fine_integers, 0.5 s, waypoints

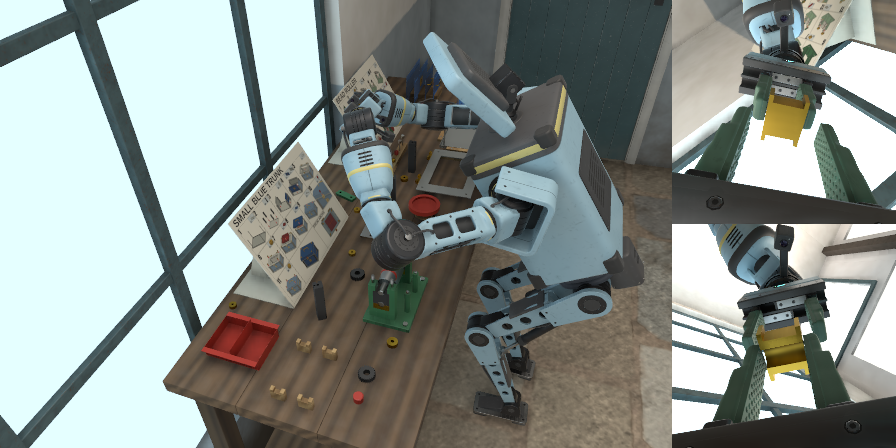R 526 85 380, -32 88 35, -58 -48 66, 32. L 512 123 396, 33 -88 -34, 59 48 -66, 52. Base. Camera 20 1373 1083, 34 -71 -62, -92 -38 -7
52567,8526,38044,-8753,13569,22660,3170,51193,12285,39582,4722,21112,-12656,5166,0,0,0

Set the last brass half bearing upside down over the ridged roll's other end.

52566,8555,38090,-8747,13556,22667,1970,51585,11253,39236,4729,21101,-12644,5166,-23,20,0
